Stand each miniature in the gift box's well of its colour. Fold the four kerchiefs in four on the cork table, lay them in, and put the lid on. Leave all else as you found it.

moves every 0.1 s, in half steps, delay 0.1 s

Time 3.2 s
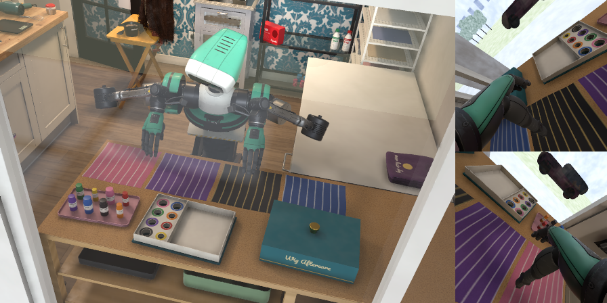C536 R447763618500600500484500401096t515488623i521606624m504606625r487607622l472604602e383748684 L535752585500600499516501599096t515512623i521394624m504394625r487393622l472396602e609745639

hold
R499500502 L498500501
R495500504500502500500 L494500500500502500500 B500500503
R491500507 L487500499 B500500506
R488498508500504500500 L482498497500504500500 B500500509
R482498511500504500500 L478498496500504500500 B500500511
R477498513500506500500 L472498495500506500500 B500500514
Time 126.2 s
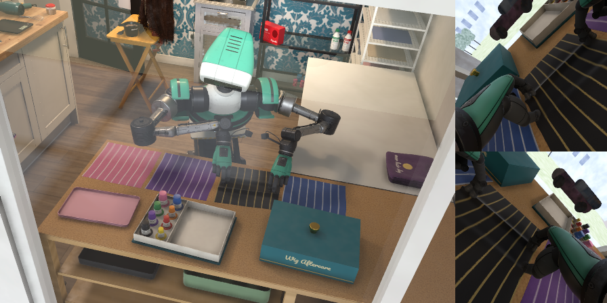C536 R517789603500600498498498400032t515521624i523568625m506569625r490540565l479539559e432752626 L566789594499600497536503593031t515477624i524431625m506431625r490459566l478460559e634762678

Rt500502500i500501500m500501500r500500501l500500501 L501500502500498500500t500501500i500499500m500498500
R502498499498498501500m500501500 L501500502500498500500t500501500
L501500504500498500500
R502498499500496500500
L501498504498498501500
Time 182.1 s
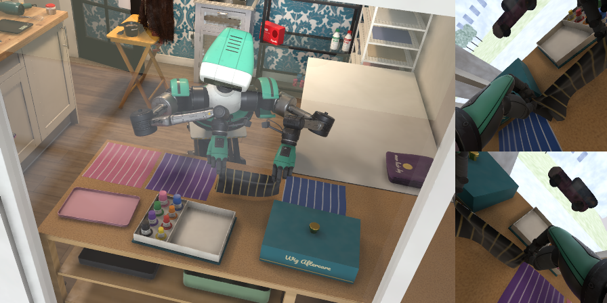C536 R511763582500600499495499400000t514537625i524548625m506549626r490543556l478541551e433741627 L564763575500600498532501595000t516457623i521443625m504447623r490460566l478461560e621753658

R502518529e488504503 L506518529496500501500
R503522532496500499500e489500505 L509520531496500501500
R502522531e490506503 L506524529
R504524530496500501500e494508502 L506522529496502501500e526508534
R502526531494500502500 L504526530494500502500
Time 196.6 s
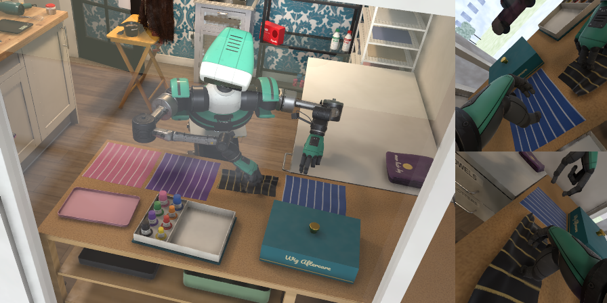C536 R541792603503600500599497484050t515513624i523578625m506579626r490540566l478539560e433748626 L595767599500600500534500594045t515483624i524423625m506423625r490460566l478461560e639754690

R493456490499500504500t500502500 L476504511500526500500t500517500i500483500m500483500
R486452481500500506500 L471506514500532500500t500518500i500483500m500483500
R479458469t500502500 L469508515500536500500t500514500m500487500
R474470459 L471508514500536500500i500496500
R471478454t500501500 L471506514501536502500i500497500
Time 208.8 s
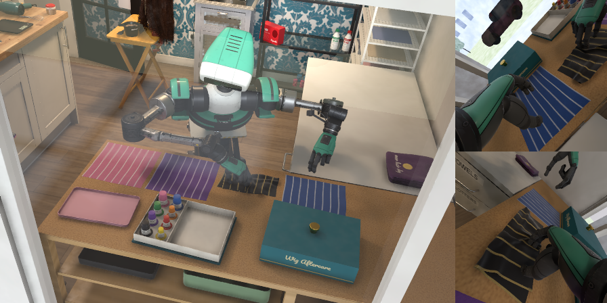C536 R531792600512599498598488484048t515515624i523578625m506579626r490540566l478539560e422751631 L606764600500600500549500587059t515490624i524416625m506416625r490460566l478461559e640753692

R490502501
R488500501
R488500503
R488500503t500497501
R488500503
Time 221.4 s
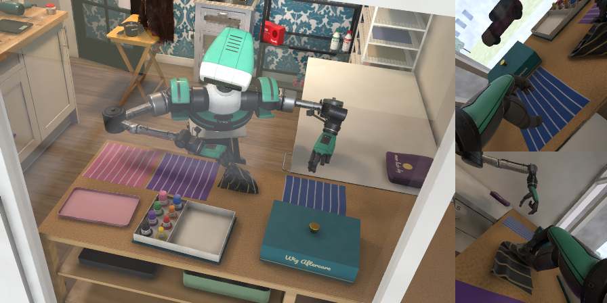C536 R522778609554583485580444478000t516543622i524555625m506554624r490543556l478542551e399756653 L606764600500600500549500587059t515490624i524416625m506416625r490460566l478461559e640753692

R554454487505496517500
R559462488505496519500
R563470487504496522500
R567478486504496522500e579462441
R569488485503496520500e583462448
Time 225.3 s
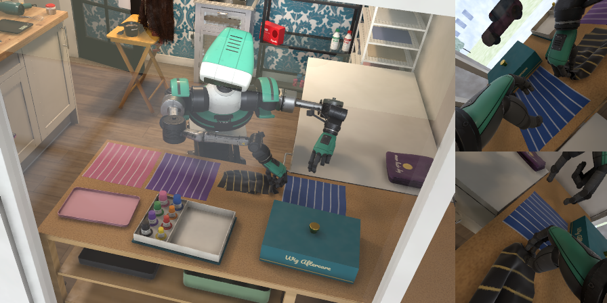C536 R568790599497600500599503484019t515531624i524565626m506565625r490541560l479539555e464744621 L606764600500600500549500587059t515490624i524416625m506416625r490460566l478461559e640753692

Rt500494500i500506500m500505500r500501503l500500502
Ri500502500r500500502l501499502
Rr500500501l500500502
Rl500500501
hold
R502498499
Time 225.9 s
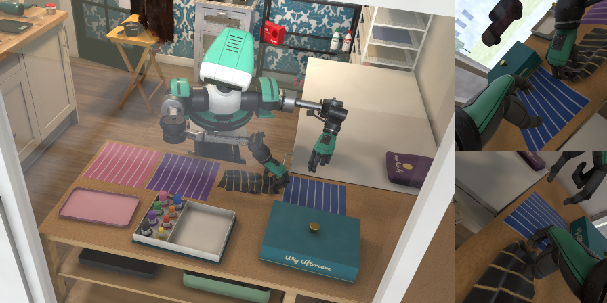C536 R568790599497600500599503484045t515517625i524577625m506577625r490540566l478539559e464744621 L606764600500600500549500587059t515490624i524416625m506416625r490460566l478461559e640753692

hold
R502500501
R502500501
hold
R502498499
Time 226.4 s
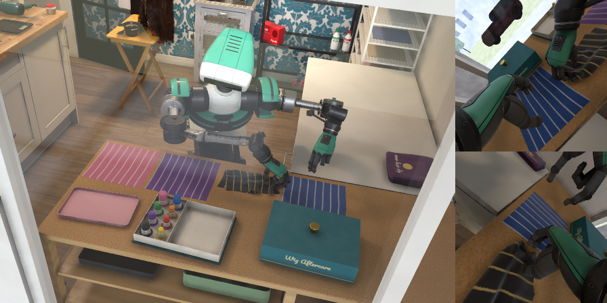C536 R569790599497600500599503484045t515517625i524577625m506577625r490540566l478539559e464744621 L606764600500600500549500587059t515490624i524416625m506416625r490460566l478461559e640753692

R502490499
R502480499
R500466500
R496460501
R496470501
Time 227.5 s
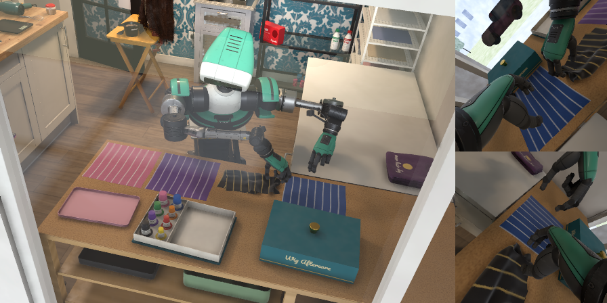C536 R568783599497600501598504483045t515517625i524577625m506577625r490540566l478539559e464742622 L605764600500600500549500587058t515490624i524417626m506417625r490460566l478461559e640754692

R452490515499530498500 L474512505500494500500t500501500i500501500m500501500
R448486514499534498500 L472510506499494498500t500493499i500504499m500504499r500499499l500499500
R446490515499534498500 L471514506500494500500t500499500i500502500m500502500r500499500
R448488514499534498500 L470514504500494500500t500495500i500503500m500503500
R448490514499534498500 L472514504500494500500t501488499i500507500m500506499r500500498l501500498
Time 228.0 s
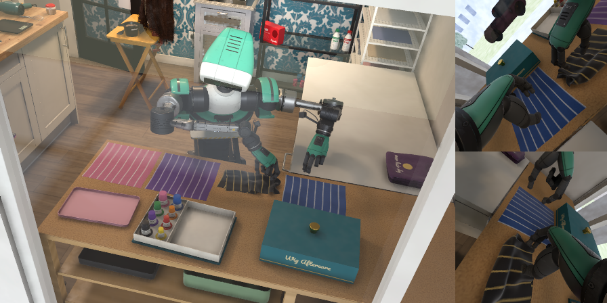C536 R557780602499600500591501458045t515517625i524577625m506577625r490540566l478539559e450735623 L599767601500600500544500590044t515483624i524423625m506423625r490460566l478461559e640754693

R448490514499534498500e455474517 L470512504500494500500t500501500i501500500m500499500r499500500l501500500
R448492514500534500500 L470512504500494500500t500504500i500498500m500498500
R452496515500534500500 L470514504500496500500r500500501
R460498513500534500500 L472512504500496500500
R462500513501534502500 L472514504e499496498
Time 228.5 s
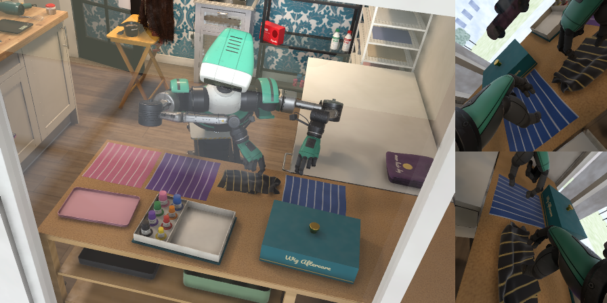C536 R544778605501600499575499433045t515517625i524577625m506577625r490540566l478539559e439730627 L592771602500600500540500592044t515483624i524424625m506424625r490459566l479461559e640755692

R462502513502534501500 L472512504500498500500
R461502515501534502500 L472512504500498500500
R461504515501534502500 L470512504500496500500
R462502513501534502500e488486510 L470514504
R462502513500534500500e489484511 L470514504500498500500
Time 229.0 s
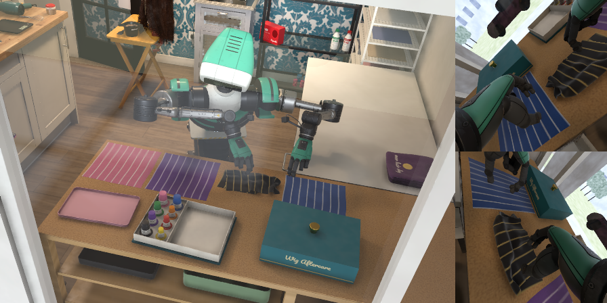C536 R534779608500600500552499414045t515517625i524577625m506577625r490540566l478539559e434727630 L585774603500600500537500593044t515483624i524424625m506424625r490459566l479461559e639755691

R460502513500534500500e489484511 L472514504500498500500
R461504515501534502500 L470512504500496500500
R461502515501534502500 L470512504
R463504515501534502500 L470514504500496500500
R464502512500532500500 L476512503
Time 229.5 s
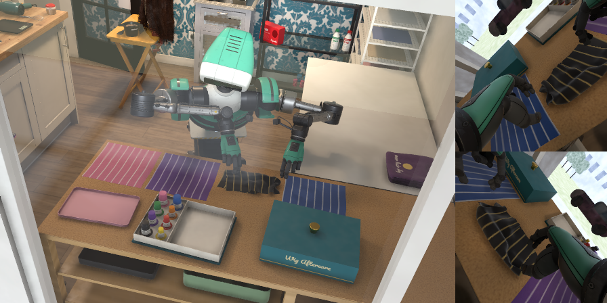C536 R524780612500600500524499403045t515517625i524577625m506577625r490540566l478539559e432724632 L577778603500600500535500594044t515483624i524424625m506424625r490459566l479461559e638756688

R470502510501526502500 L478510502500498500500
R475502509501520502500 L482508503
R483502507501514502500 L488504501500498500500
R490500503500508500500 L494502502
L498500501
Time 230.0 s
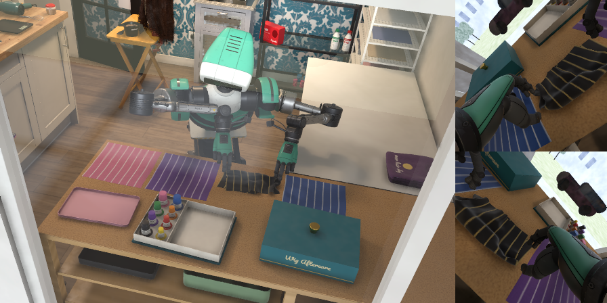C536 R517780614500600499503499400045t515517625i524577625m506577625r490540566l478539559e430723633 L572780604500600500533500594044t515483624i524424625m506424625r490459566l479461559e638757685

hold
hold
hold
R505504505500502500500t500503500i500498500m500497500 L499502504500508500500t500497500i500503500m500502500
R510508507502504499500t500505500i500495500m500495500 L498506507500516500500t500495500i500505500m500504500
R516514512502506499500t500505500 L497512511500524500500t500495500m500504500
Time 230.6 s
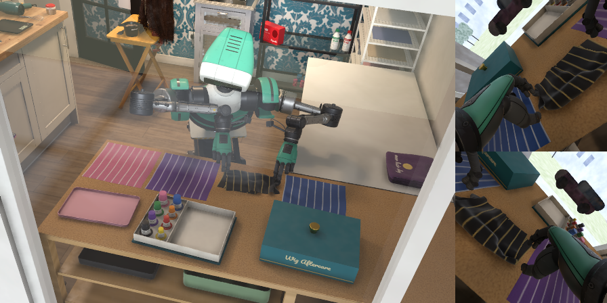C536 R517781615500600499501499400042t515518625i524576625m506575625r490540566l478539559e431723633 L572781604500600500536500593042t515482624i524425625m506425625r490459566l479461559e638758685

R516516514500508500500t500504499i500499500m500499500e529492492 L497516513501528502500t500496500i500503500m500504500
R517520516500508500500t501512498i500495499m500495499r500500498l501500498 L497520513501530502500t500494500i500503500
R514522515500506500500t500502500i500499500m500499500r500500499l501500500 L499522511498528501500t500499500i500501500
R511526509500504500500t500506499i500496499m500496499r500500499l501500499 L498526509500518500500t500495499i500503500m500502500
R505530505t499494501i500501501m500502501r500500501l500500501 L498528507500508500500t500501500i500499500m500501500
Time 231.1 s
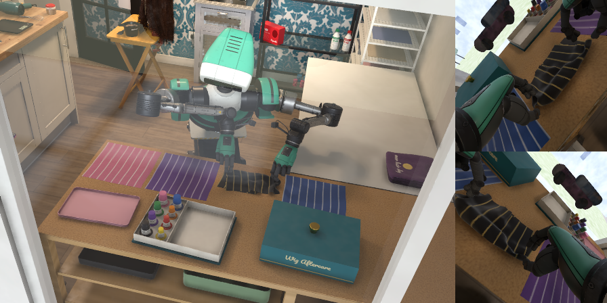C536 R521786618500600500495500400028t516527624i524570625m506570625r490540565l479539558e438722631 L572786607500600500556500583031t515476624i524430625m506429625r490459566l479461559e639759689

R502528501l500500501 L499528504i500499500
R501526502 L501524502
R501518502t500498500 L500518500
R498514501 L498514501
hold
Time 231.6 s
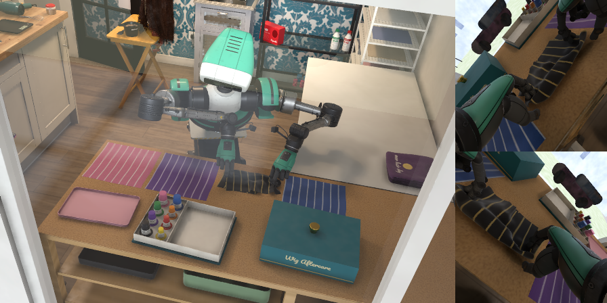C536 R522792618500600500495500400034t515522624i524571626m506571626r490540566l479539559e440725629 L571792608500600500558500582031t515476624i524430625m506430625r490459566l479461559e639760691

hold
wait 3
Rt500505500i500494500m500494500 Lt500496500i500505500m500504500
hold
Ri500493499m500494499 Lt500496500i500505500m500504500
Rt500504500i500493499m500494499 Lt500496500i500505500m500504500
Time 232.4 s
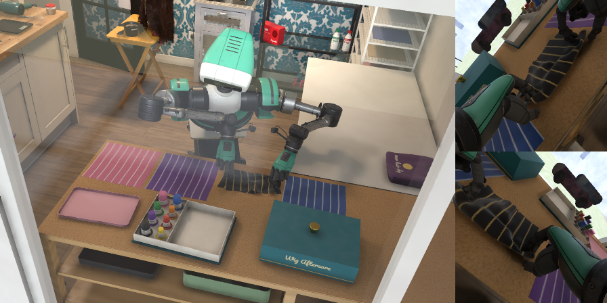C536 R522793618500600500495500400024t515526624i524566626m506566626r490540566l479539559e440725629 L571792608500600500558500582024t515473624i524434625m506434625r490459566l479461559e639760691

Rt500504500i500494500m500495500 Li500505500m500504500
Rt500504500m500496500 Lt499496500i500505500m500504500
Rt500504500i500496500m500496500 Lt499496500i500505500m500504500
Rt500504500i500494500m500495500 Lt500496500i500505500m500504500
Rt500504500 Lt500496500i500506500m500504500
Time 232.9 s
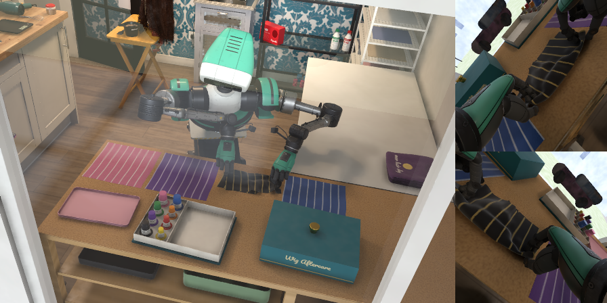C536 R522793618500600500495500400011t515532624i524558625m506559625r490540566l479539559e440725629 L571792608500600500558500582012t515467624i524441626m506440625r490459566l479461559e639760691

Rt500504500i500494500m500495500 Lt500496500i500506500m500504500
Rt500504500i500494499m500495500 Lt500496500i500506499m500504500
Rt500504500i500494499m500495500 Lt500496500i500507499m500504500
Rt500505500i500495499m500495500 Lt500496500i500506499m500504500
Rt500506500m500494500 Lt500495500i500505499m500505500
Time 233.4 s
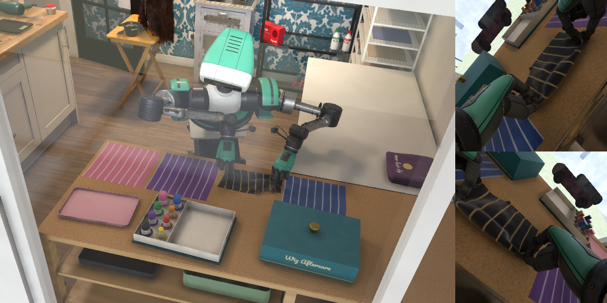C536 R522792618500600500495500400001t515536625i525550626m506553626r490540566l479539559e440725629 L571792608500600500558500582000t515462625i524449626m506446625r490459566l479461559e639760691

R501500502t500507499m500494499 Lt500494500i499504499m500505500
Rt500508498i498496499m500496498 Lm500506500
Rt501513496i497493497m499493496r500500498l500500498 Lt500494498i498502499m500502498
Rt501516495i497492497m499492496r500500497 Lt501488496i498505498m499505497r500500499
Rl501500497 Lt501483494i498507497m499507496r500500497l500500497
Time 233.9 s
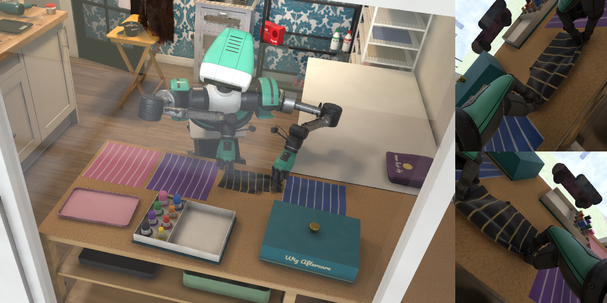C536 R522792618500600500495500400000t515537625i525550626m507551627r490540565l479539558e440725629 L571792608500600500558500582000t514463626i524451625m507448626r490459566l479461559e639760691

Rr500500497
Rr500500497l501501498 Lr500500497
Rr500500497l501501498 Lr500500497l501499498
Rr500500497l500500498 Ll501499498
Rl500500498 Lr500500497l501499498
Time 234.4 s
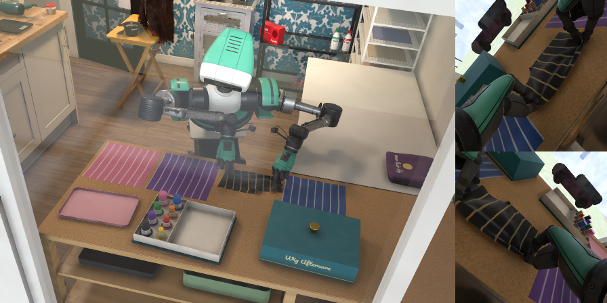C536 R522792618500600500495500400000t515537626i525550626m507551627r490540561l479540555e440725629 L571792608500600500558500582000t513463626i524453624m506448626r490460561l479460555e639760691

Rr500501497l500500498 Ll500500498
Rl500501498 Lr500499497l500500498
Ll500500498
Rr499501499l500501499 Lr499499498l500499498
Rl500501499 Lr499499498
Rr500501499
Rr500501499 Lr500499499
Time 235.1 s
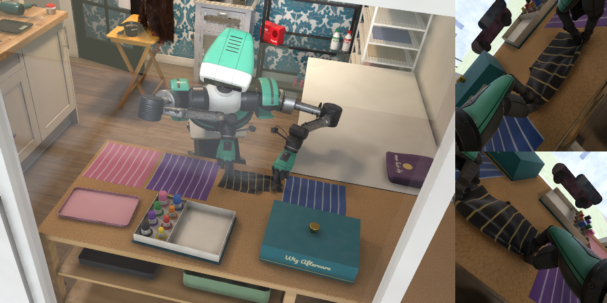C536 R522792618500600500495500400000t515537626i525550626m507551627r490542557l478541551e440725629 L571792608500600500558500582000t513463626i524453624m506448626r490458556l478459551e639760691

Lr500499499
Rr500501499
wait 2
R498492499 L499490498500498500500
R496480495 L499478496500496500500
R493464491e487482512 L500464494500494500500
R493454490500498500500 L498456492500494500500
R492448488 L497450490500492500500
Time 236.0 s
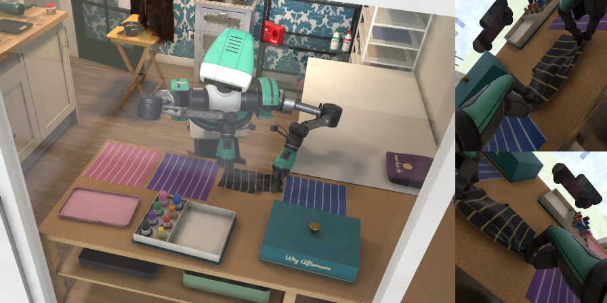C536 R521789617500600500495500400000t515537626i525550626m507550627r490543556l478542551e439724630 L571788607500600500556500583000t513463626i524454624m506449626r490457556l478459551e639760690

R492450486 L497450488500492500500
R491452484 L498452484500492500500
R490454480500498500500 L497454480500492500500
R491456475 L496456476500492500500
R490458472 L494458472499492498500
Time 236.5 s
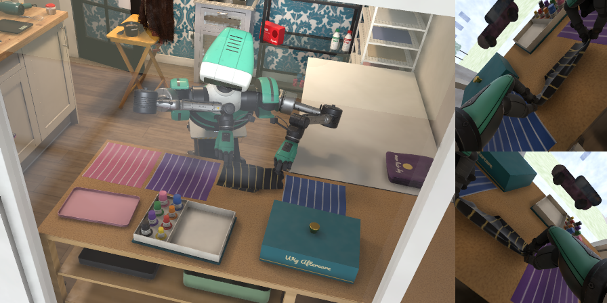C536 R519777613500600500496500400000t515537626i525550626m507550627r490543556l478542551e434721633 L570777604500600500550500587000t513463626i524453624m506449626r490457556l478459551e637758683

R489462468e487490512 L494460471499492498500e485484463
R488464464500498500500 L493464467500492500500
R488466464 L494466464500492500500
R489466461498498501500 L494468462500494500500
R489472460 L493472460498494499500
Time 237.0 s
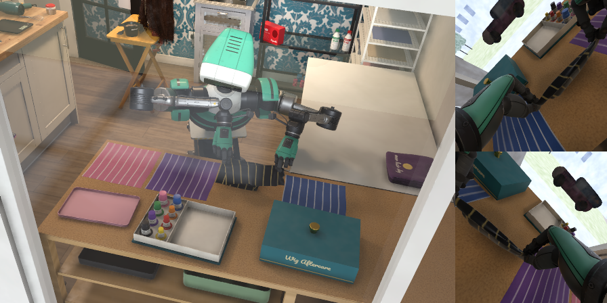C536 R516767605500600500497500400000t515537626i525550626m507550627r490543556l478542551e430719635 L569767596500600501544499590000t513463626i524453624m506449626r490457556l478459551e632755673

R490476457 L493476458499492498500
R489480453 L493480454
R489484451 L493484452500496500500
R489488451 L493490452498496501500
R489492451e500500500 L493492452
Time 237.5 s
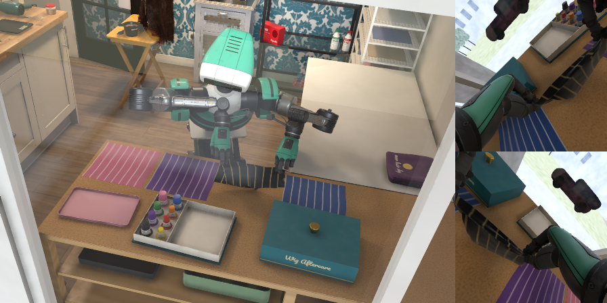C536 R514761594500600500498500400000t515537626i525550626m507550627r490543556l478542551e429720635 L567761585500600501539499592000t513463626i524453624m506449626r490457556l478459551e626752664

R490498451 L493496452
R490500451 L493498452498498501500
R492502455 L494500456
R493500460 L496500462499498498500
R494500471 L496500472499498498500
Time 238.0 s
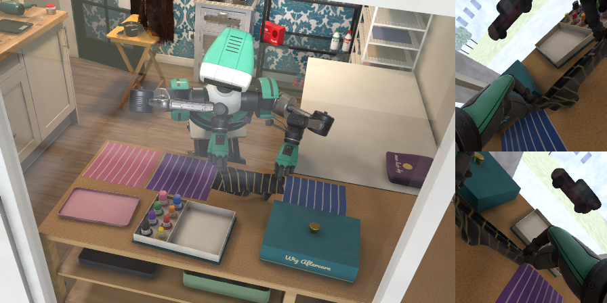C536 R512760582500600500498500400000t515537626i525550626m507550627r490543556l478542551e430721634 L565760573500600501537500593000t513463626i524453624m506449626r490457556l478459551e619751656

R494500479 L497500480
R497502488 L499498490
L501498496498500501500
hold
hold
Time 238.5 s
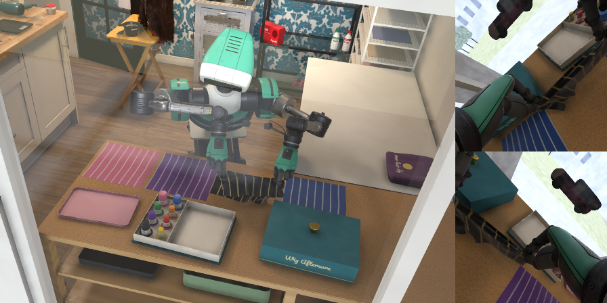C536 R511760577500600500498500400000t515537626i525550626m507550627r490543556l478542551e431722633 L564760568500600501536499593000t513463626i524453624m506449626r490457556l478459551e616750653

hold
hold
hold
hold
hold
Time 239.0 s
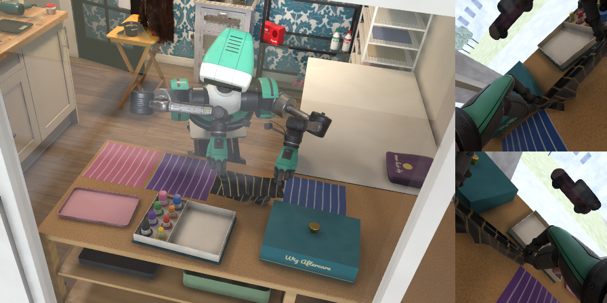C536 R511760577500600500498500400000t515537626i525550626m507550627r490543556l478542551e431722633 L564760568500600500536500593000t513463626i524453624m506449626r490457556l478459551e616750653

hold
hold
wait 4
R500506506 L502506508
R500512515498500501500 L504512513498502501500
R502522522 L506520521e525510524
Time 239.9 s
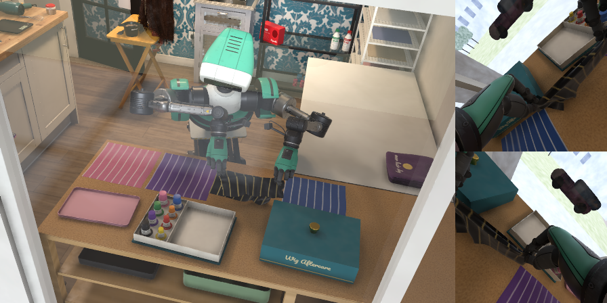C536 R511761578500600500498500400000t515537626i525550626m507550627r490543556l478542551e431722633 L564761569500600500536500593000t513463626i524453624m506449626r490457556l478459551e616751654

R503526526496500501500 L505524526496504501500
R503530526 L506528529496504501500
R502530529496500501500 L506530529496504501500
R502528529496500501500 L506530529496502501500
R503528532494500502500e495498504 L507528531494502502500
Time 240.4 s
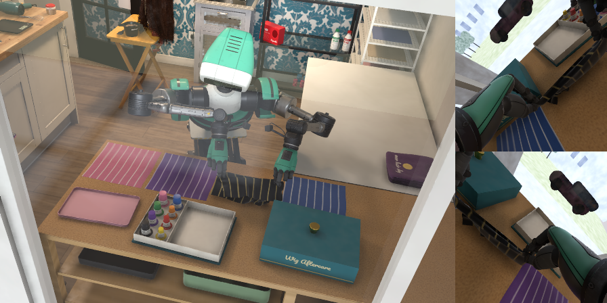C536 R512767583500600496498496400000t515537626i525550626m507550627r490543556l478542551e429724633 L565768575499600496539503592000t513463626i524453624m506449626r490457556l478459551e622754659

R505526532492500502500 L507526531492502500500
R505526532490500503500 L507526533492500500500
R505526532492500502500 L505526532492500502500
R503528532492500502500 L505528532492500502500
R503528532492500502500 L507526531492500502500
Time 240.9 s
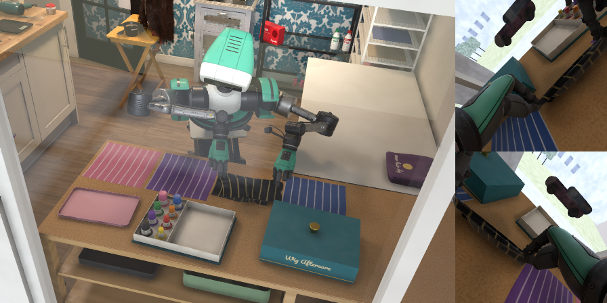C536 R513774591498599490498490401000t515537626i525550626m507550627r490543556l478542551e429724634 L566774582498599490539510592000t513463626i524453624m506449626r490457556l478459551e629758668

R505528532492500500500 L507526533492500500500
R505526532492500500500 L507526533492500502500
R505526532494500502500 L507526533494500502500
R503528532494500502500e510494497 L505526534494502502500
R503528532492500502500e513498494 L505528532492502500500
